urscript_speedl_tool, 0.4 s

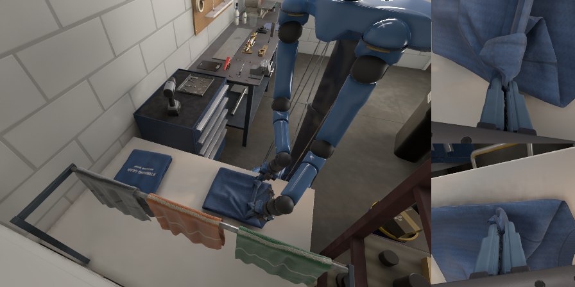R 233 1013 659, -35 93 13, 86 37 -33, 8. L 153 1004 446, -51 84 19, 78 54 -30, 7. Base. Camera 1902, -1 74 68, 100 2 0

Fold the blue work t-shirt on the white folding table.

speedl(in_tool([0.001, 0.003, 0.002, 0.00, 0.00, 0.00]), a=5) # right
rq_move(235) # right
speedl(in_tool([-0.002, 0.002, -0.001, 0.00, 0.00, 0.00]), a=5) # left
rq_move(243) # left
set_base([0.000, 0.000, 0.000])
